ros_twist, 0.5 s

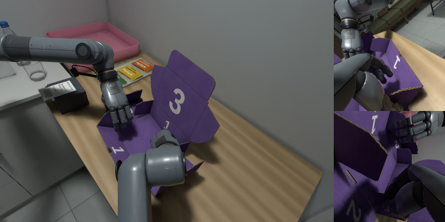R 526 -100 51, 56 -13 -82, 24 97 0, 0, tips 17 39 123, 24 54 124, 6 53 124, -13 53 120. L 465 119 65, -5 -2 -100, 17 98 -3, 57, tips 17 -10 124, 27 -86 125, 6 -81 125, -16 -82 121. Base. Camera 258 -290 551, 54 46 -70, 70 -71 8

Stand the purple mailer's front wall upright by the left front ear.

right_twist: {linear: {x: 0.000, y: 0.000, z: 0.000}, angular: {x: 0.00, y: 0.00, z: 0.00}}
right_gripper: {position: 0.000}
right_thumb: {thumb_x: 0.000, thumb_y: 0.000, thumb_z: 0.000}
right_index: {index_x: 0.000, index_y: 0.000, index_z: 0.000}
right_middle: {middle_x: 0.000, middle_y: 0.000, middle_z: 0.000}
right_ring: {ring_x: 0.000, ring_y: 0.000, ring_z: 0.000}
left_twist: {linear: {x: 0.001, y: 0.008, z: 0.000}, angular: {x: 0.02, y: 0.00, z: -0.01}}
left_gripper: {position: 0.041}
left_thumb: {thumb_x: 0.000, thumb_y: -0.014, thumb_z: 0.000}
left_index: {index_x: -0.001, index_y: 0.015, index_z: 0.000}
left_middle: {middle_x: 0.000, middle_y: 0.016, middle_z: 0.000}
left_ring: {ring_x: 0.001, ring_y: 0.016, ring_z: 0.000}
cmd_vel: {linear: {x: 0.000, y: 0.000}, angular: {z: 0.000}}
